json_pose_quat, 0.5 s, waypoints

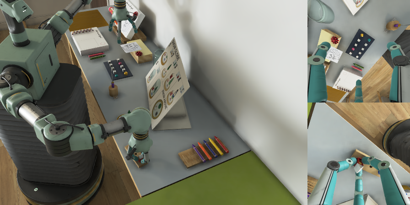R 580 -313 31, 0 0 -100, -61 79 0, 17, tips 0 -15 147, 15 9 147, -15 9 147. L 402 327 256, 0 0 -100, 0 -100 0, 142, tips 0 82 147, 71 -41 147, -71 -41 147. Base. Camera 661 -970 959, -4 73 -68, 100 8 3
{"right": {"position": [0.580, -0.313, 0.031], "rotation": [0.002, -0.320, 0.947, 0.001], "gripper": 0.017, "thumb": [0.000, -0.015, 0.147], "index": [0.015, 0.009, 0.147], "middle": [-0.015, 0.009, 0.147]}, "left": {"position": [0.402, 0.327, 0.256], "rotation": [0.000, -1.000, 0.000, 0.001], "gripper": 0.142, "thumb": [0.000, 0.082, 0.147], "index": [0.071, -0.041, 0.147], "middle": [-0.071, -0.041, 0.147]}, "base": [0.000, 0.000, 0.000]}

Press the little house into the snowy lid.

{"right": {"position": [0.580, -0.314, 0.032], "gripper": 0.001, "thumb": [0.000, -0.005, 0.142], "index": [0.003, 0.002, 0.141], "middle": [-0.004, 0.002, 0.141]}, "left": {"position": [0.401, 0.327, 0.256]}}
